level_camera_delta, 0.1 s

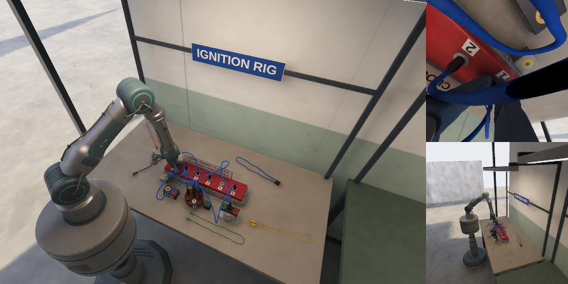R -212 1076 860, -7 92 39, -100 -4 -9, 12. Base. Camera 1179, 1 71 70, 100 -2 0

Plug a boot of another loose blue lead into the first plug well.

R499509501499501501488 B500500500
